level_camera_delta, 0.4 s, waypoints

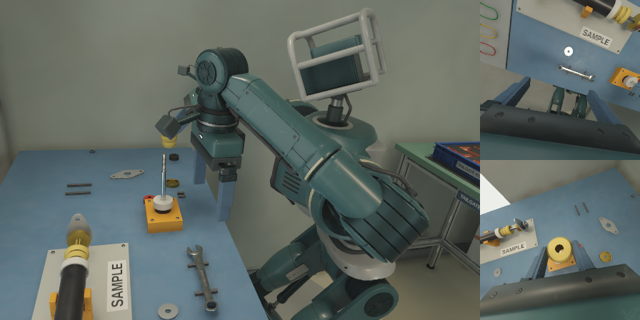R -144 350 914, -66 74 -12, -19 -1 98, 46. L -18 318 550, -1 100 1, -40 -1 92, 110. Base. Camera 603, 4 41 91, 99 -10 0

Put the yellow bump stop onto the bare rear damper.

R496501475500500500490 L500500500 B500500500
